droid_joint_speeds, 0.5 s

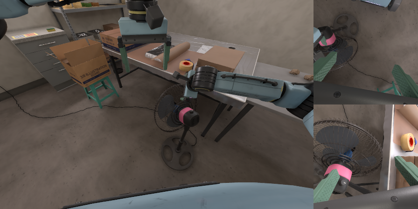R joints 71 51 -80 120 35 -78 -2, 522 -213 926, 70 -4 -71, 68 -26 69, 110. L joints 113 9 -88 81 -68 98 -105, 421 -18 1109, 0 0 -100, 0 100 0, 110. Torso joints 240. Camera 100 -10 1272, 68 -9 -73, -13 -99 0

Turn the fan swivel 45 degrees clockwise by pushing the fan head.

[-0.74, -0.27, 0.47, -0.05, -0.75, 0.21, -0.45, 0.00, 0.00, 0.00, 0.00, 0.00, 0.00, 0.00, 0.00, 0.00, 0.003]
